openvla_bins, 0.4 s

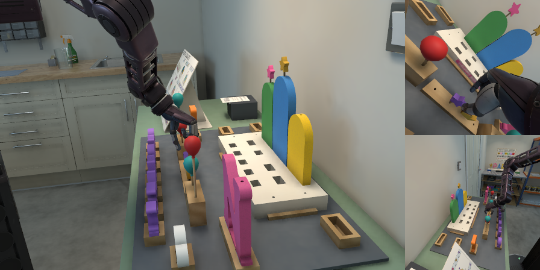R -44 29 943, 9 98 19, 99 -11 12, 17, tips 13 19 105, 13 60 105, 5 36 62, -8 34 56, -18 33 50. Base. Camera 463, -6 -93 -36

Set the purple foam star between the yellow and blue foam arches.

128 133 130 128 128 128 27 127 133 128 128 124 128 128 128 128 128 128 128 128 128 128 128 128 128
